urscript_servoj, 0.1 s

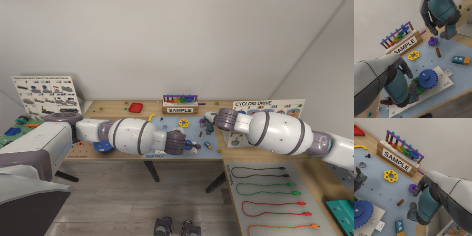R joints 70 50 -85 123 29 -71 72, 572 -107 105, -1 0 -100, 99 16 -1, 10, tips 24 36 133, 26 79 135, 9 55 92. L joints 65 41 -93 131 16 -94 99, 468 50 65, 0 -1 -100, -99 -15 0, 10, tips 24 -36 133, 26 -80 135, 9 -54 85. Torso joints 554. Base. Head 9 50. Camera 125 12 710, 64 10 -77, 15 -99 0
servoj([1.2239, 0.8790, -1.4858, 2.1519, 0.5142, -1.2392, 1.2490]) # right
rq_move(233) # right
set_thumb([0.024, 0.036, 0.133]) # right
set_index([0.026, 0.079, 0.135]) # right
set_middle([0.009, 0.055, 0.092]) # right
servoj([1.1298, 0.7089, -1.6181, 2.2808, 0.2772, -1.6463, 1.7267]) # left
rq_move(233) # left
set_thumb([0.024, -0.036, 0.133]) # left
set_index([0.026, -0.080, 0.135]) # left
set_middle([0.009, -0.054, 0.085]) # left
set_torso([0.554])
set_base([0.000, 0.000, 0.0000])
set_head([0.1500, 0.8706])

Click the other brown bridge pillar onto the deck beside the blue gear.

servoj([1.2092, 0.8344, -1.5077, 2.1161, 0.4765, -1.2377, 1.2760]) # right
set_index([0.026, 0.080, 0.135]) # right
set_middle([0.009, 0.054, 0.092]) # right
servoj([1.1645, 0.7502, -1.5991, 2.3310, 0.3260, -1.6584, 1.7154]) # left
set_middle([0.009, -0.054, 0.092]) # left
set_torso([0.555])
set_base([0.000, 0.000, -0.0005])
